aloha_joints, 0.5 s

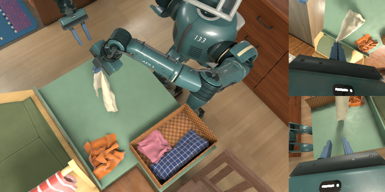R joints 99 66 -84 88 -46 85 -63, 469 -265 215, 1 71 -71, 100 -1 0, 34. L joints 123 8 -94 67 111 -79 -111, 531 -56 322, 33 -30 -90, -7 94 -34, 2. Torso joints 248. Base. Camera 734 437 1212, -28 -31 -91, -79 61 4
[2.145, 0.140, -1.632, 1.173, 1.942, -1.372, -1.937, 0.02, 1.727, 1.153, -1.466, 1.536, -0.804, 1.479, -1.104, 0.31, 0.248, 0.000, 0.000, 0.000]

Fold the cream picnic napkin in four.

[2.164, 0.101, -1.716, 1.304, 1.846, -1.285, -1.789, 0.00, 1.703, 1.181, -1.484, 1.545, -0.871, 1.492, -1.143, 0.31, 0.248, 0.000, 0.000, 0.000]
